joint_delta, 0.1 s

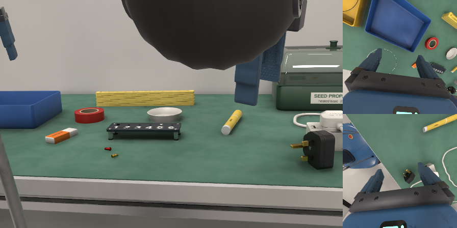R joints 11 -1 116 6 -107 101, 445 -261 122, 15 7 -99, 94 -33 12, 94. L joints 6 20 92 7 -102 -167, 589 244 145, 19 -10 -98, 28 -95 15, 94. Torso joints 791. Camera -129 -239 230, 95 17 -25, 17 -99 -3

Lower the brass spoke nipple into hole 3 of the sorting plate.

R493497502497504500500 L500500499500500500500
